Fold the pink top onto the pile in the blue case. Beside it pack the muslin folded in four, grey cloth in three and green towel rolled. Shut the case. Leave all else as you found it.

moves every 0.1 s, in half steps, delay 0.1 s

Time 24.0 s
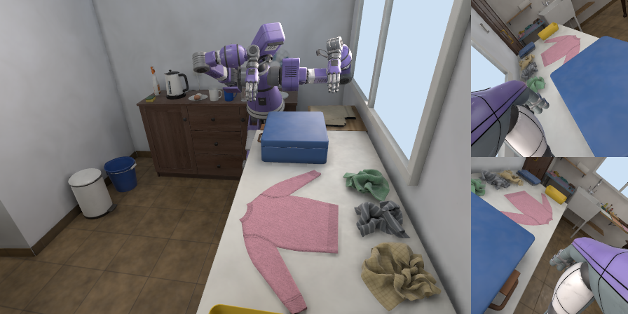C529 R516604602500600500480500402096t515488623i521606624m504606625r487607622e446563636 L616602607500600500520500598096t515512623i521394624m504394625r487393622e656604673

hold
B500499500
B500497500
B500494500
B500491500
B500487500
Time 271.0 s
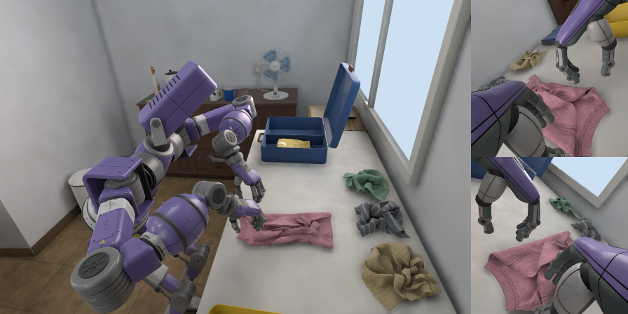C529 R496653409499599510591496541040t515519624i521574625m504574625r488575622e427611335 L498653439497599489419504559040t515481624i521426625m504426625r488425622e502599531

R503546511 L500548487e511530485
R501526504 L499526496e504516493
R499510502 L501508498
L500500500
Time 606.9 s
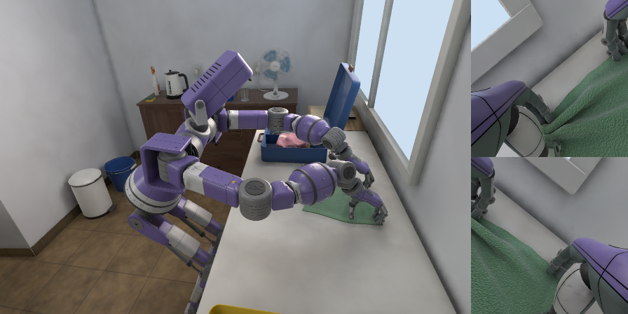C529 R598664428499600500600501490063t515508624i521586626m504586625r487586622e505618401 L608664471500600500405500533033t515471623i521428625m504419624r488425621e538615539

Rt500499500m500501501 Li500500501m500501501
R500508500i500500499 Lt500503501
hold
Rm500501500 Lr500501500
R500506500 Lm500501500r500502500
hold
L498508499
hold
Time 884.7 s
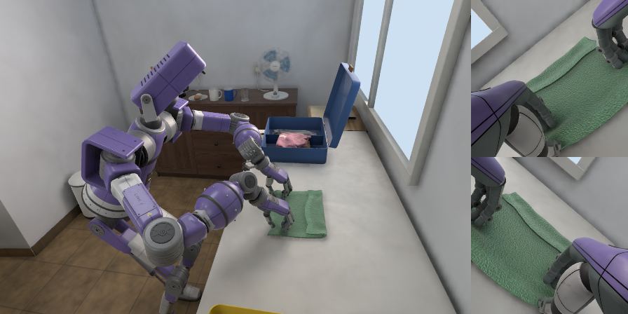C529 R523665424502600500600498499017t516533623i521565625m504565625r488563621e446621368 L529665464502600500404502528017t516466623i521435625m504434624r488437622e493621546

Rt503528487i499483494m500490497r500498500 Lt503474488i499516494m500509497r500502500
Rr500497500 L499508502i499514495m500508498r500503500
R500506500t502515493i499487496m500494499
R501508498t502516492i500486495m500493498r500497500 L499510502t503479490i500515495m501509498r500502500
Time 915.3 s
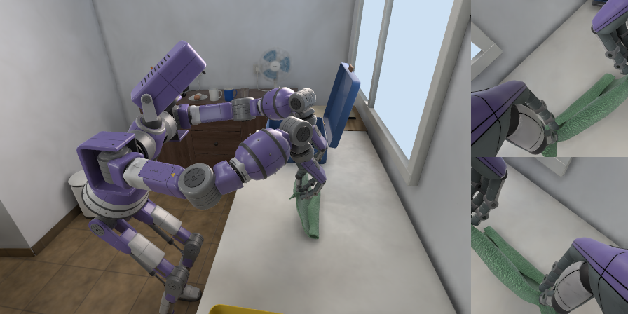C529 R542628420466593510593535489000t516538624i522551626m502548624r487547622e470597391 L553625460466593510416465541000t516455622i522443626m503447624r488451622e500592517

hold
hold
hold
hold
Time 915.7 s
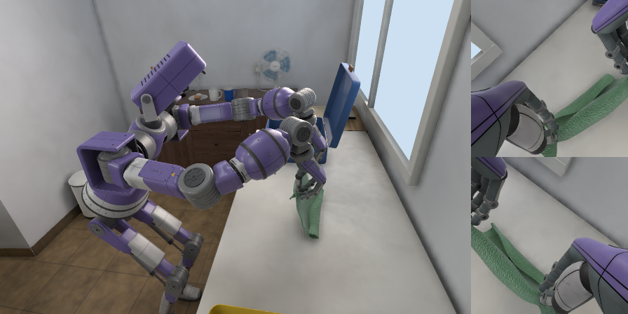C529 R542628420466593510593535489000t516538624i522551626m502548624r487547622e470597391 L553625460466593510416465541000t516455622i522443626m503447624r488451622e500592517

hold
hold
hold
hold
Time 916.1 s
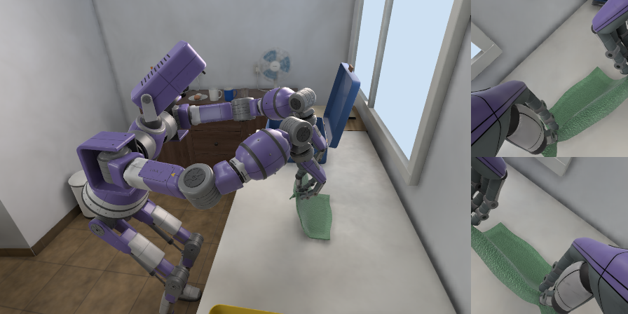C529 R542628420466593510593535489000t516538624i522551626m502548624r487547622e470597391 L553625460466593510416465541000t516455622i522443626m502447624r488451622e500592517

hold
hold
R496508501499498496500 L492510500501500498500
R489516503498498493500e485512474 L485522502500498494500
R482524503497498491500 L478532504499498491500
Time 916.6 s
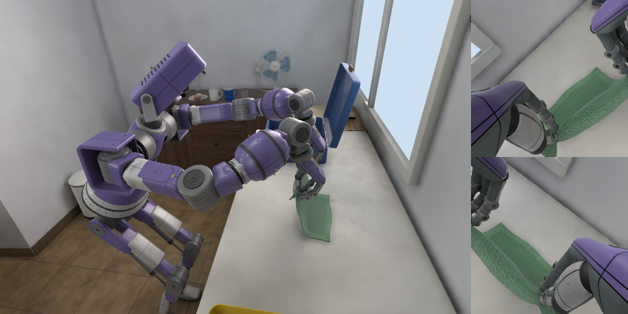C529 R541629421468594510594533490000t516538624i522551626m502548624r487547622e468598388 L552627460467594510415466540000t516455622i522443626m502447624r488451622e501594520

R478528504497498491500 L475536505497498489500
R474532504497496489500 L472538504495498488500
R474532504497496489500 L469538505495496490500
R473532506497498489500 L467536504497498491500
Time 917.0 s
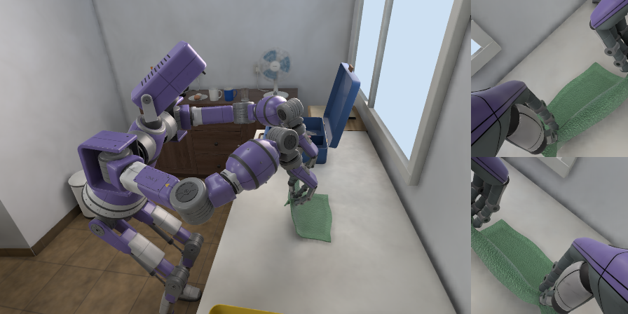C529 R536636421476597506596525492000t516538624i522551626m502548624r487547622e463604381 L546635461475597507412475539000t516455622i522442626m502447624r488451622e500602530

R473532506499498491500 L469536507497498491500
R471532506499498491500 L469536507497498491500e493518537
R469534507499498491500 L468534509498498493500
R467534506499500491500 L466532508498500493500
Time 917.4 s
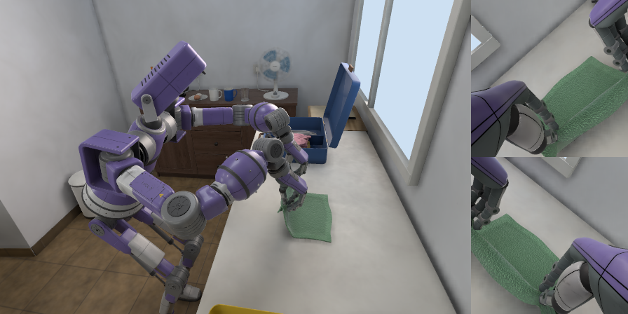C529 R530642423483598505598518493000t516538624i522551626m502548624r487547622e458609376 L540642462482598505410482539000t516455622i522442626m502447625r488451622e499606538

R467534506498500493500 L464534508499500491500
R466532508498498493500 L464532508499498491500
R466532508499498491500 L464530508499498491500
R464530508499498491500e474514482 L463530510498498493500
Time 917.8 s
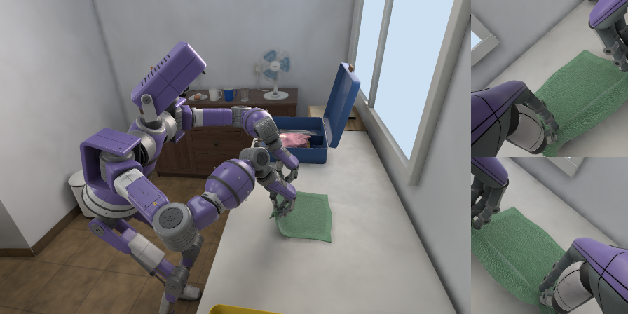C529 R524649424489599503599511493000t516538624i522551626m502548624r487547622e452614371 L533649464489599503408488538000t516455622i522442626m502447625r488451622e496611544

R464528508498498493500e474510482 L460528508498498493500
R464526508498498493500 L459526510498498493500
R464526508498498493500 L460526508498500493500
R470530508498498493500 L469530507498498493500
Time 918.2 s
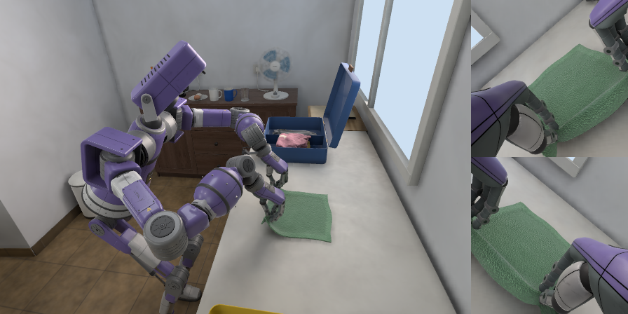C529 R516655426495600502600506494000t516538624i522551626m502548624r487547622e447617368 L525655465494600502407494537000t516455622i522442626m502447625r488451622e494615549

R480536504498500493500 L478536504498498493500
R489536503498500493500 L489536503500500494500
R496528501498500493500 L497528501500500494500
R498516499 L499516502499500496500
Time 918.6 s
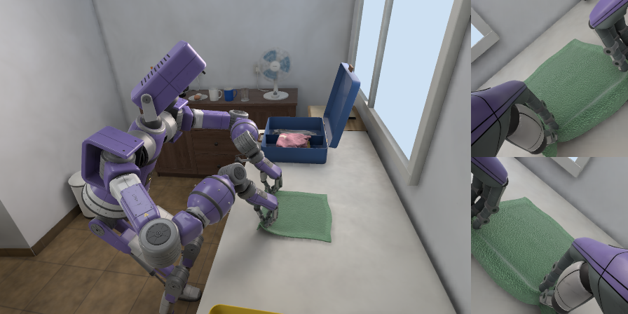C529 R513662426500600500600500495000t516538624i522551626m502548624r487547622e444621367 L522662466499600501407499537000t516455622i522442626m502447625r488451622e492619550

hold
hold
hold
Rt504532484i497478489m503493496r500502500 L501502498t503475487i498520491m502508496r500498500
R500502500t501514494i498494496m502503499r500508500 L501502496498498499500t501493496i498508496m502498499r499491501
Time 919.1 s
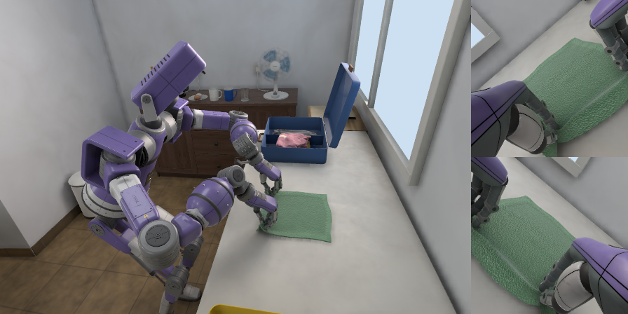C529 R513662426500600500600500495000t516538624i522551626m503548625r487548622e444621367 L522662466500600501407500537000t517455622i525443626m503446625r488450622e492619551

Rt500493499i499512500m500518501r499517501 Lt499513501i497494499m501488500r500484500
R500500500t499485500i500516500m500520501r500519501 Lt497521502i496487500m501484501r500481501
Rt499482501i500517499m500517500r501511499 Lt499523503i497487500m500486501r500488499
R500496500t500489501i500510499m501507500r501507499 L500498500t499513501i499492500m500494500
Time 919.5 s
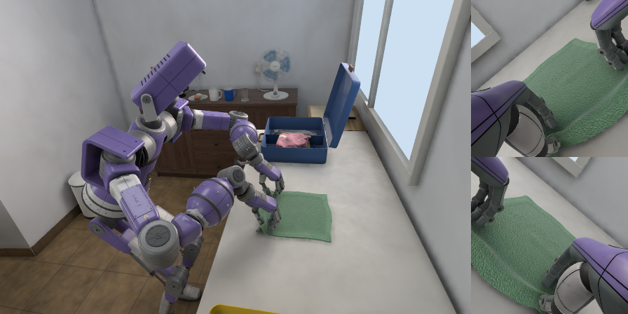C529 R513663426500600500600500495021t515530623i521565626m504567625r487566622e444622367 L522662466500600500407500536021t515470624i522434625m504433625r487432622e492620550

R500494500t500497501i500503500 L500496500t500503500i499498500
R500492500 L500492500r500499500
R500492500m500499500r500501500 L500492500i500501500
R501492498i500499500 L500490500
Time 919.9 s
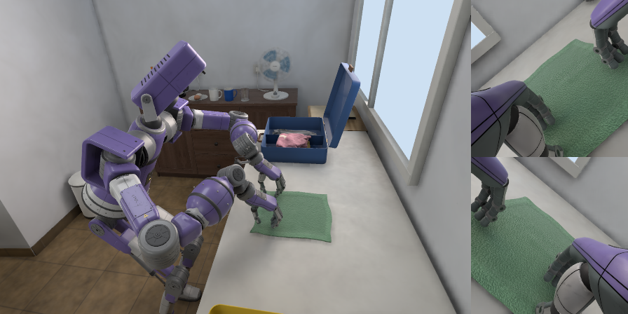C529 R513661426500600500600500495032t515523625i521570626m504570625r487570622e444621366 L522661466500600500407500536032t515476624i521430625m504430625r487430621e492619550

R503490499 L502490501
R504488499 L504488499
R509488499 L509488499
R513490498 L514490496
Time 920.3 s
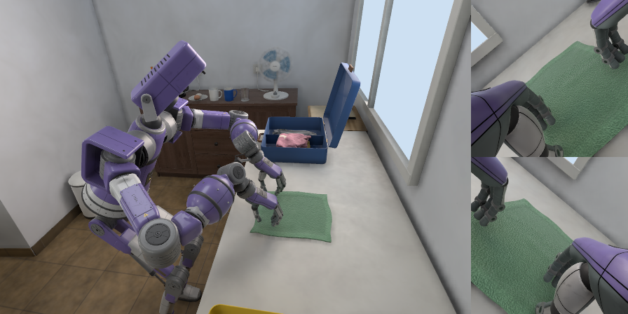C529 R514659426500600500600500495032t515523625i521570626m504570625r487570622e444620367 L522659466500600500407500536031t515476624i521430625m504430625r487430621e492618550

R516494497 L516494497e506488495
R516498497 L516498497
R511500497 L511500499
hold
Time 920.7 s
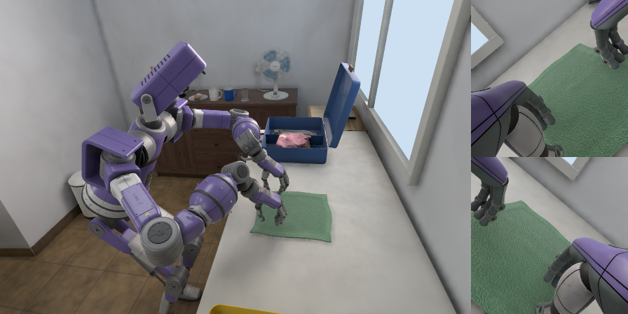C529 R517658425500600500600500495032t515523625i521570626m504570625r487570622e446620367 L526658465500600500407500536031t515476624i521430625m504430625r487430621e493617549

hold
L500500500
L500502500
R498504499500498500500 L494508498
R496506499500496500500 L490514499502500501500
R496508499 L490516499
